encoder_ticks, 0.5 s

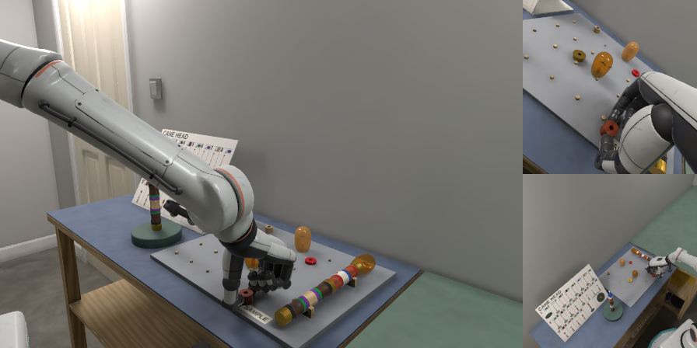R joints 31 10 116 34 52 -96, 558 -141 15, -4 10 -99, 93 36 -1, 11, tips 24 41 155, 25 87 158, 9 61 105, -14 57 94, -30 55 84. Torso joints 328. Base. Camera 220 -689 429, 54 80 -24, 83 -56 0
2400,2161,3363,2435,2644,960,11,24,41,155,25,87,158,9,61,105,-14,57,94,-30,55,84,328,0,0,2048

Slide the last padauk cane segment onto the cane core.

2399,2149,3356,2417,2659,975,0,25,49,152,26,80,154,9,61,97,-14,57,87,-29,57,78,328,0,0,2048
